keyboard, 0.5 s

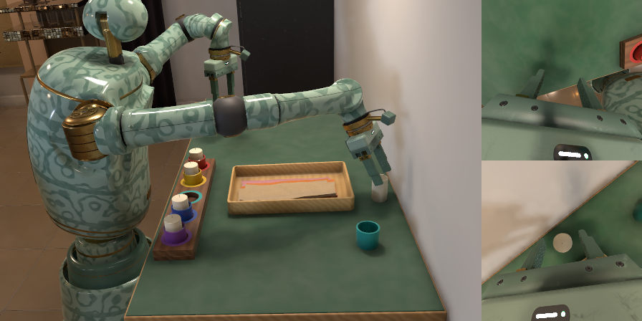R 299 593 1088, 39 89 -22, -48 0 -88, 64. L -95 508 1525, -1 100 -1, -61 -1 -79, 64. Base. Camera 1467, -3 44 90, 100 8 0

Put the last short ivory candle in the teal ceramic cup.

R> f17
